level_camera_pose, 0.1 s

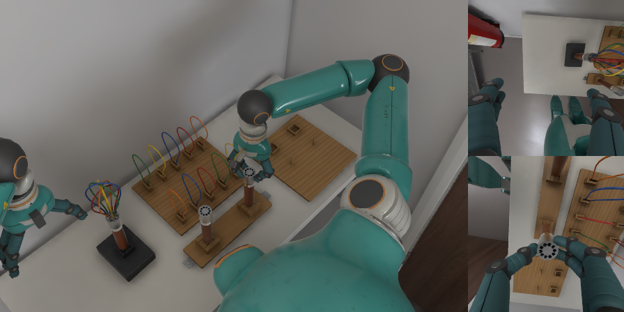R 40 982 692, -1 100 0, -85 -1 52, 21, tips 0 -19 145, 12 20 146, -12 19 146. L -338 803 420, -2 100 0, 70 1 72, 126, tips 0 75 145, 12 -74 147, -12 -74 147. Base. Camera 1155, 0 80 60, 100 0 0
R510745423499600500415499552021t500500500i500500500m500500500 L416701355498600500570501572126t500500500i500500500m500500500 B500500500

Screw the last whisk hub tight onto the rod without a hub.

R510745423499600500448499585006t500515494i500487496m500488496
